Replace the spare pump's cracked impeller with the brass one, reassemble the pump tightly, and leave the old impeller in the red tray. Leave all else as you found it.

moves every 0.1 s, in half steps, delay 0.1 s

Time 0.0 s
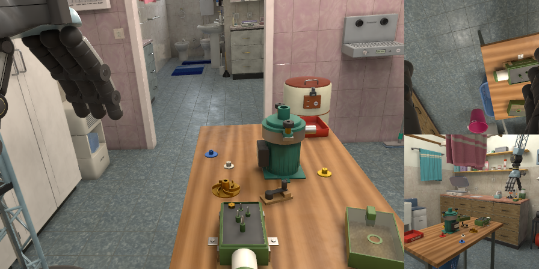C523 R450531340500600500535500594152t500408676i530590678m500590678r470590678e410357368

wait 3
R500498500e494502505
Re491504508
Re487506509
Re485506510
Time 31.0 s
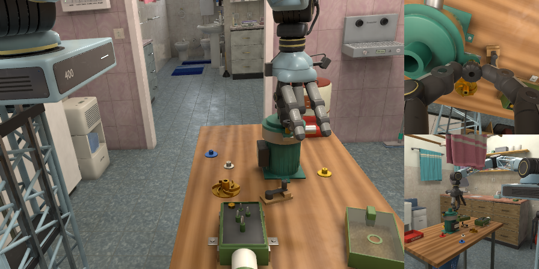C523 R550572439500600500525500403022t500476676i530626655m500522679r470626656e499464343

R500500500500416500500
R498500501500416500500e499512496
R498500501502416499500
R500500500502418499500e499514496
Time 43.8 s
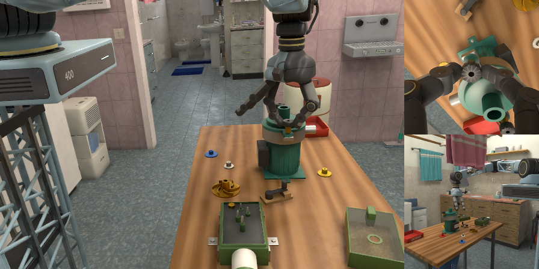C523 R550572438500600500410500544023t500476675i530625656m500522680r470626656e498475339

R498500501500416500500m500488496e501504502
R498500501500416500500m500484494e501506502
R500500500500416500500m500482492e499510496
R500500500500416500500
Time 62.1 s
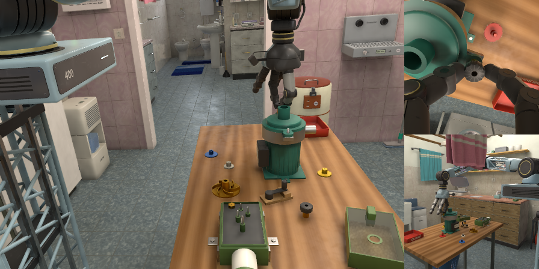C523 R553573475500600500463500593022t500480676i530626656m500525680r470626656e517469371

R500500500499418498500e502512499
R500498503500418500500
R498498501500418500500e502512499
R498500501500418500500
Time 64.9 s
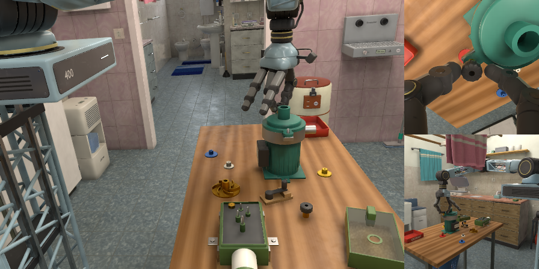C523 R553572476500600500419500442034t500472676i530626656m500530680r470626656e517475370

R500498500500582500500t500497500m500500499
R500498500500582500500e500490503
R500498500500582500500e500492503
R500498500500582500500
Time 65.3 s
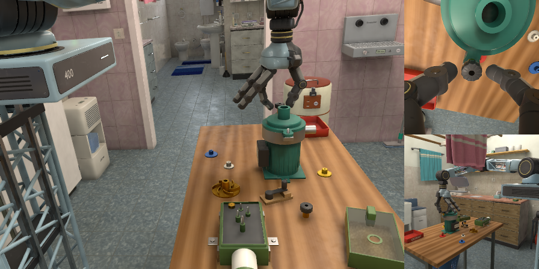C523 R553572476500600500400500500038t500469676i530625657m500530679r470625656e517473370

R500498500500580500500m500499499e500490503
R500498500500580500500
R500500500500582500500e500492503
R500498500500582500500
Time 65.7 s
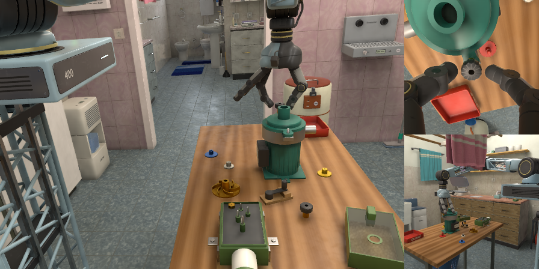C523 R553572476500600500414500551037t500469676i530625657m500529678r470625657e517471371

R499498498500582500500e500494503
R499498498500582500500
R500500500501582502500e498490501
R500498500500582500500e498488501
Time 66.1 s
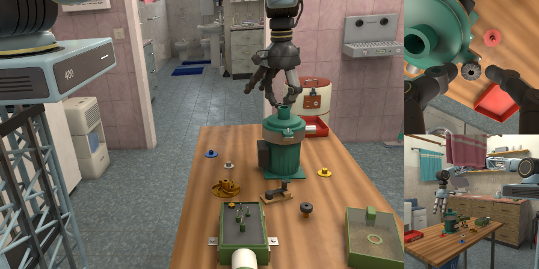C523 R553571476500600500459500591036t500469676i530625657m500529678r470625657e517469372

R500500500500582500500
R500500500500582500500e500486506
R500498500500582500500
R500498500500580500500e500488506
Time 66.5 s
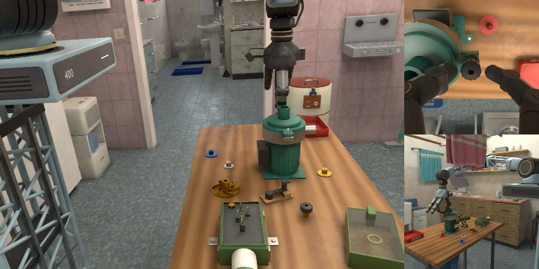C523 R553571476500600500528500596036t500469676i530625657m500529678r470625657e517464373

R498500501500580500500
R498502501500582500500e500488506
R500500500500582500500
R499500498500582500500e497484503
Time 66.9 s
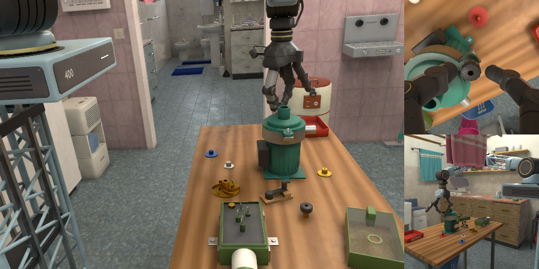C523 R553571477500600500573500569036t500469676i530625657m500529678r470625657e516462374

R499500498500582500500e498488504
R500500500500582500500
R500500500500582500500e498482507
R500500500500582500500
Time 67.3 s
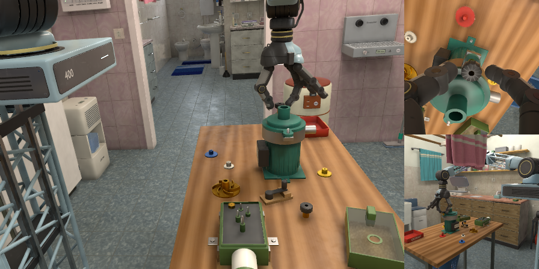C523 R553571476500600500599500513036t500469676i530625657m500529678r470625657e516458376

R500502500500580500500e498484507
R500500500502580499500e497484505
R498500501500582500500e498482510
R500500500500582500500e498480513
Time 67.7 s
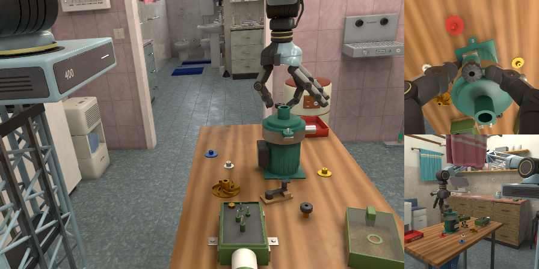C523 R552572476500600500585500447037t500469676i530625657m500529678r470625657e515454378

R500502500500582500500e498480513
R499502498500582500500e498480513
R500500500500582500500
R500502500500582500500e497478515
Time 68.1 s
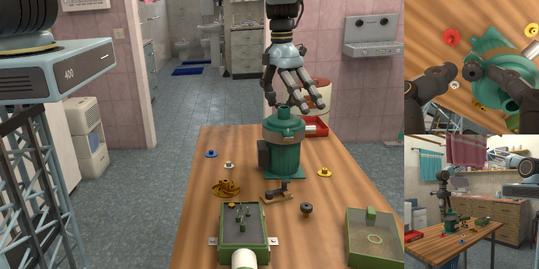C523 R552572476500600500545500411037t500469676i530625657m500529678r470625657e515450380

R500502500500582500500e496480514
R500500500500576500500e497482515
R500500500500546500500
R500500500500516500500
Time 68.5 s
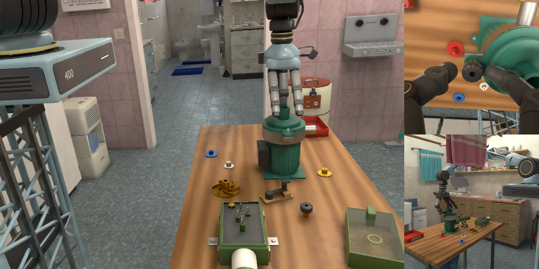C523 R553572477500600500490500400036t500469676i530625657m500528678r470625657e514446384

hold
hold
Rt500508500i500501499r500501499
Rm500490500
hold
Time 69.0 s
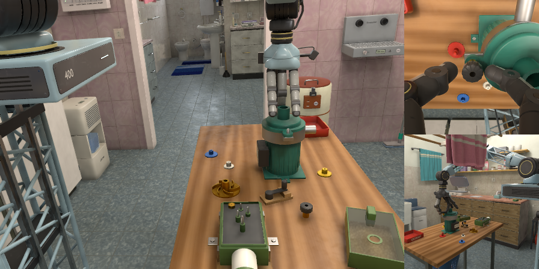C523 R553573476500600500488500401033t500472676i530625656m500528678r470625656e514445384

Rt500504500
Rt500503500m500491500
Rt500505500m500487499
Rt500507500m500484498
Rt500509499m500481496
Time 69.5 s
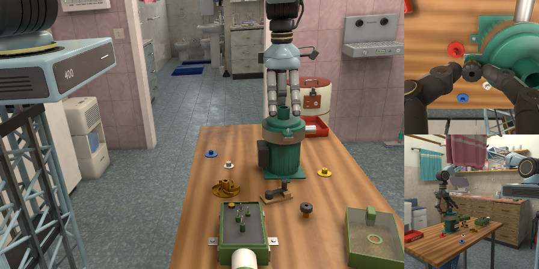C523 R553572476500600500488500401024t500475676i530626656m500523680r470626656e514445384

Rt500510498m500479493
Rt500512496m500479492
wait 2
R500502503500464500500e503514492
R500502503500430500500
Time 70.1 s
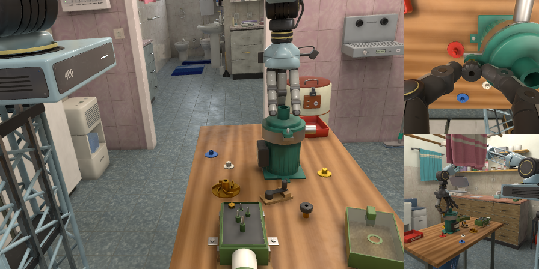C523 R552572476500600500497500400022t500476677i530626656m500522680r470626656e514446384

R500502503500416500500e505528485
R500502503500414500500
R500502503503414500500e504528483
R500502503503414500500e504528483
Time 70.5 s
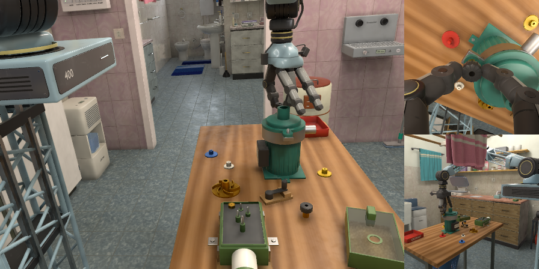C523 R553572476500600500556500417022t500476677i530626656m500522680r470626656e515451381

R500502503500414500500e504528483
R500502503500414500500
R500502503501414502500e502524487
R500502503501414502500t500501498m500496497e504526489
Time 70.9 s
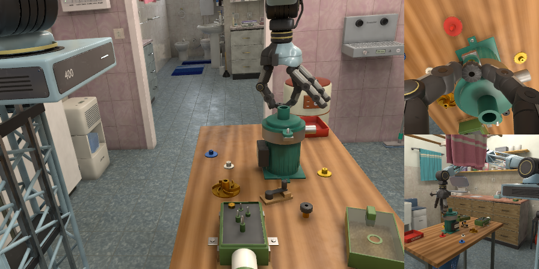C523 R553572476500600499592500460022t500476677i530626656m500522680r470626656e516454379

R500502503500414500500t500502497m500495495e502524487
R498502504500414500500t500504496
R498500501501416502500t500507496m500491495e502520490
R500498500501416502500t500508496m500488495e501522486
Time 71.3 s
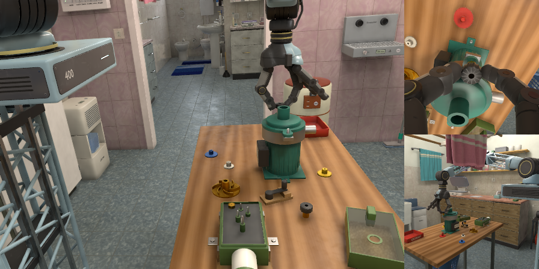C523 R552572477500600500595500530023t500475675i530626656m500522677r470626656e516460376

R500498500500416500500t500510497m500485496
R500498500500416500500e501516492
R500498500500416500500
R500498500500416500500t500503501m500498501e501518492
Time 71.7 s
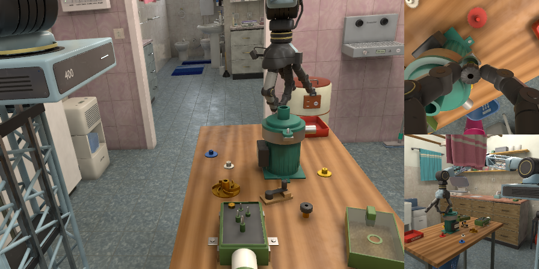C523 R552572477500600500559500581022t500475675i530626656m500520678r470626656e517464374

R500498500500416500500t500505501m500496501
R500500500500416500500t500508502m500494501e501516492
R500500500500416500500t500511500m500492499
R501502502500416500500t500513498m500490498e502516496
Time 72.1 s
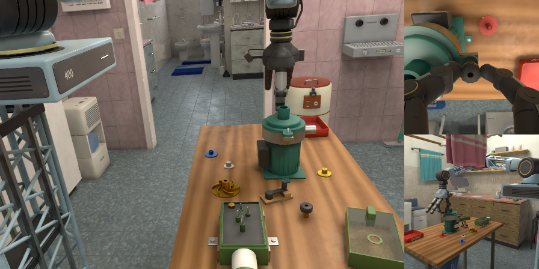C523 R552572476500600500500500600023t500475678i530626656m500521680r470626656e517466373

R501504502500418500500t500515495m500488495
R501504502500418500500e502516496
R501502504500420500500
R501502504500420500500t500501496m500495497e500514494
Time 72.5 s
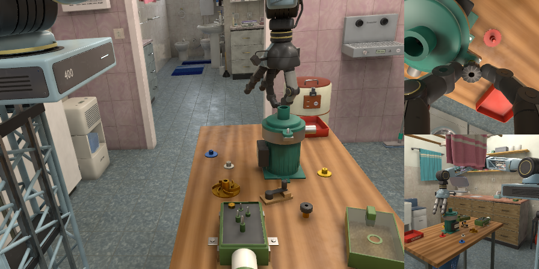C523 R552572476500600500448500586022t500477678i530626656m500522680r470626656e517468372

R500502506500420500500t500502494m500492495
R501502504500420500500t500503492m500491495e500516494
R503500503500420500500t500506492m500489494
R501498502500420500500t500509494m500487495e500514494
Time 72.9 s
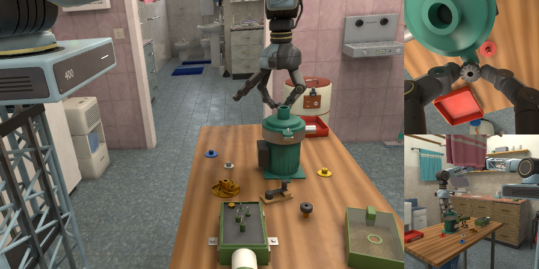C523 R552572476500600500409500541023t500474674i530626656m500520677r470626656e517471371

R498498501500420500500t500512498m500486496
R498498501500420500500e500508497
R500496503502420499500m500497501
R500498503500420500500m500495501e500510497
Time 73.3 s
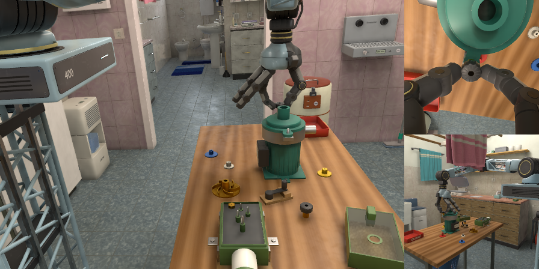C523 R552572476500600500402500482022t500475673i530626656m500521678r470626656e517473371

R498500501500420500500m500492500
R497502500500420500500m500487498e500510497
R497500500500420500500m500482495
R497502500500420500500m500479492e500510497
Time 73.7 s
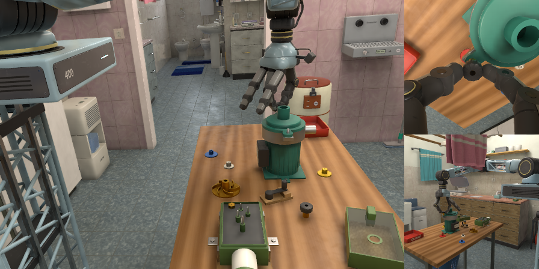C523 R553572476500600500429500430022t500477674i530626656m500523681r470626656e517475370

R498502501500430500500
R500502500500460500500
Rm500496497
Rm500493496
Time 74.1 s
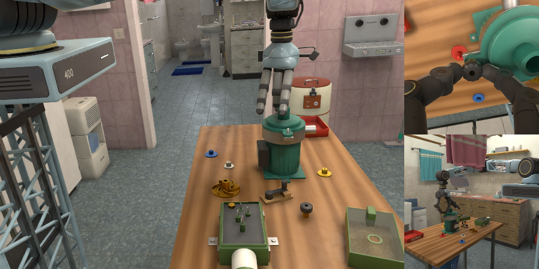C523 R552572476500600499462499407022t500477674i530626656m500522680r470626656e517476370

R500500500502500499500m500491495
R499500498m500486494
Rm500482492
Rt500505498m500487496
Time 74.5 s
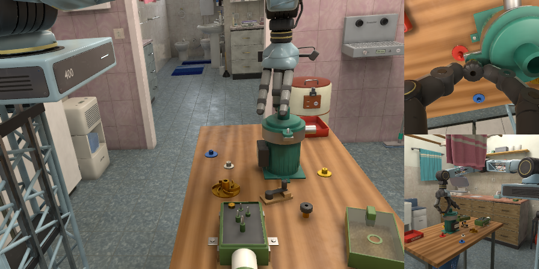C523 R553572477500600500463500407022t500478674i530626656m500523678r470626656e517476370

Rt500501500m500497500
R500498500500502500500t500499500m500501501
R500500500m500502500
R500500500500506500500e501510502
R500500500500520500500t500499500m500502500
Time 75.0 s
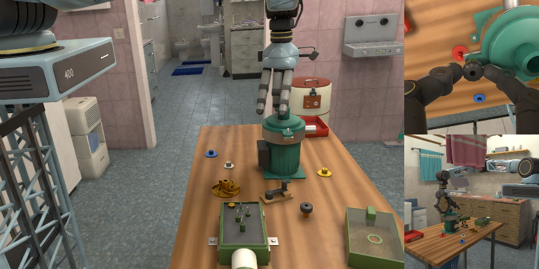C523 R553572477500600500461500408026t500476674i530626656m500525679r470626656e517476370

R500500500500538500500t500497500m500504500
R500498500500560500500t500496500e501494504
R500498500500576500500
R499498498500582500500t500497501i500499501r500499501e500490503
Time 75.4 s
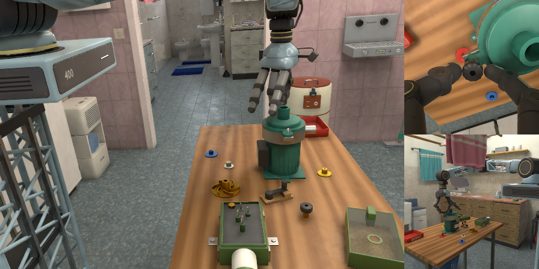C523 R552572477500600500432500427032t500473674i530626656m500529679r470626656e517475370

R499496498500582500500m500501499e500492503
R500498500500582500500t500497501m500500499
R502498499500582500500t500498501e500492503
R500498500500582500500t500498501
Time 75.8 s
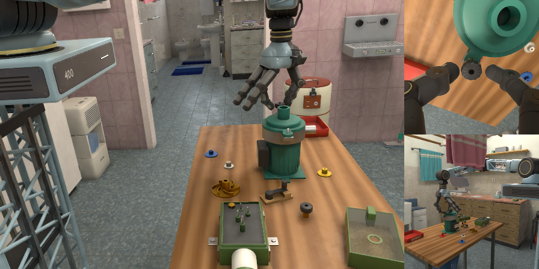C523 R553572476500600500402500480035t500471675i530625657m500529678r470625656e517473370

R500498500501582502500e500492503
R500498500500580500500e500490503
R500498500500580500500e500492503
R500498500500582500500
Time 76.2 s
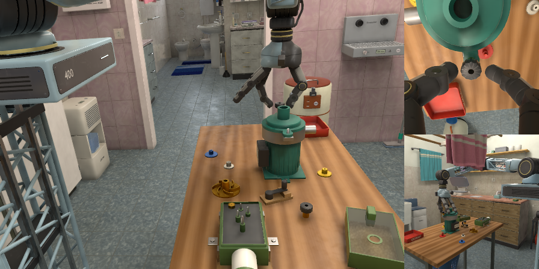C523 R553571477500600500408500540036t500469676i530625657m500529678r470625656e517471371

R499498498500582500500e498490501
R499498498500582500500
R500500500500582500500e500492503
R500500500500582500500
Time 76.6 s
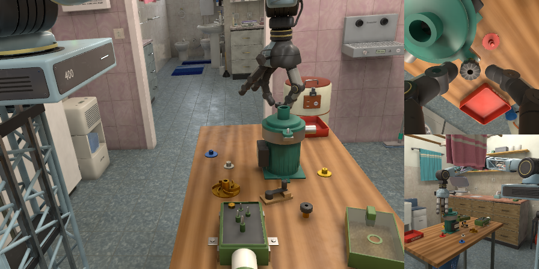C523 R552571476500600500442500581037t500469676i530625657m500529678r470625657e517468372

R500500500500582500500e500490503
R500498500500582500500
R500498500500582500500e500488506
R500500500500582500500
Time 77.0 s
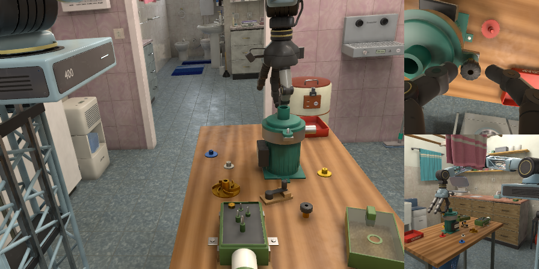C523 R553571476500600500508500600037t500469676i530625657m500529678r470625657e517465373

R497500500500582500500e498486504
R500500500500582500500
R500500500502582499500e498486504
R500500500502582499500
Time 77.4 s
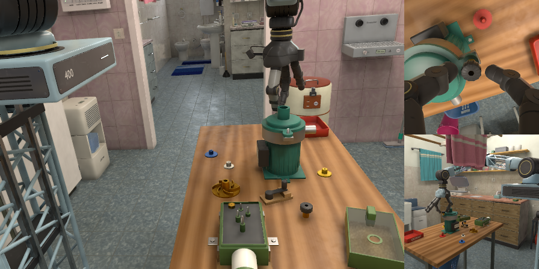C523 R552571476500600499558501581037t500469676i530625657m500529678r470625657e516462374

R499500498500580500500e498488504
R500500500500580500500
R500500500500582500500e498484507
R500500500500582500500
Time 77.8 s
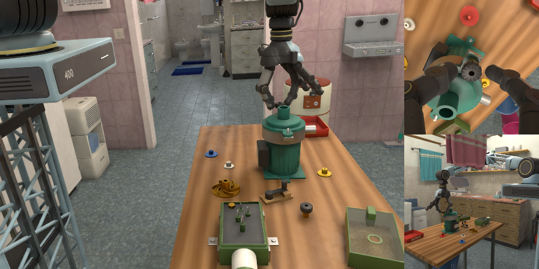C523 R553571477500600500597500526037t500469676i530625657m500529678r470625657e516458376

R499502498500582500500e498484507
R500500500500582500500
R500500500500582500500e498482510
R500500500500582500500
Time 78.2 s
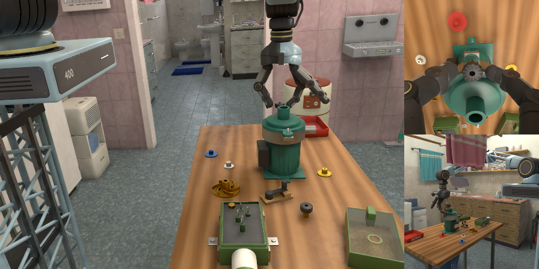C523 R553571476500600500593500465037t500469676i530625657m500529678r470625657e516453379

R500502500502582499500e498482510
R500500500500582500500
R499502498500582500500e498482513
R500502500500582500500
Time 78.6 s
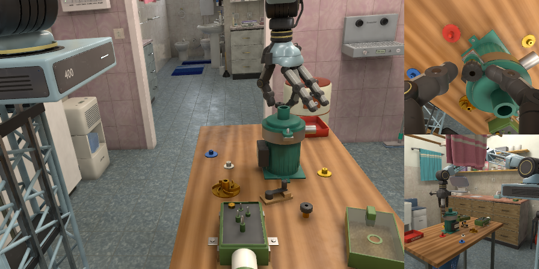C523 R552572476500600500562500421037t500469676i530625657m500529678r470625657e515450381

R500502500500582500500e496480514
R501500502500582500500
R500502500500570500500e496480514
R500500500500540500500
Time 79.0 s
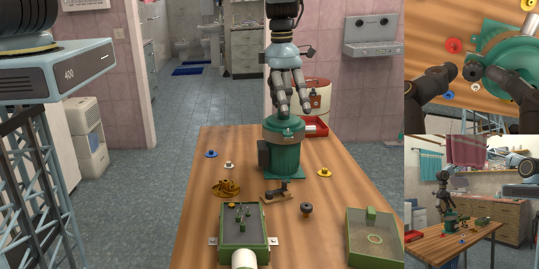C523 R552572476500600500504500400037t500469676i530625657m500529678r470625657e514445384

hold
hold
hold
Rt500508500i500501499m500490500r500501499
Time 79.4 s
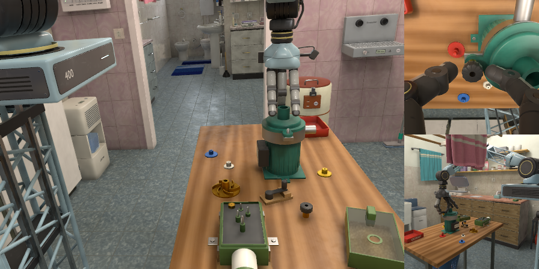C523 R553572477500600500487500401037t500469676i530625657m500529678r470625657e514444385

hold
Rm500491500
Rm500491499
Rt500504500m500488498
